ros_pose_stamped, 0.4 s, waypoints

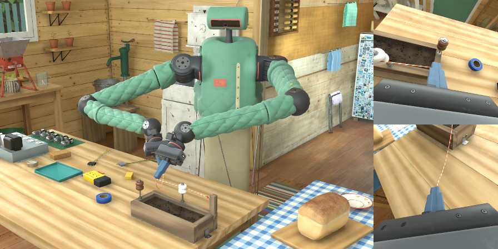R 718 -291 67, 70 32 -64, 41 -91 0, 0. L 949 -277 127, 64 -44 -63, -57 -82 0, 0. Camera 2538 -34 806, -95 -8 -29, -8 100 0
right_pose: {position: {x: 0.7179, y: -0.2913, z: 0.0665}, orientation: {x: -0.885, y: -0.191, z: -0.414, w: 0.091}}
right_gripper: {position: 0.0000}
left_pose: {position: {x: 0.9491, y: -0.2773, z: 0.1270}, orientation: {x: 0.860, y: -0.271, z: 0.412, w: 0.128}}
left_gripper: {position: 0.0000}

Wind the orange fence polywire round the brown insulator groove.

right_pose: {position: {x: 0.7243, y: -0.3713, z: 0.1165}, orientation: {x: -0.889, y: -0.177, z: -0.415, w: 0.084}}
right_gripper: {position: 0.0001}
left_pose: {position: {x: 0.9472, y: -0.2799, z: 0.1270}, orientation: {x: 0.860, y: -0.272, z: 0.411, w: 0.130}}
left_gripper: {position: 0.0003}
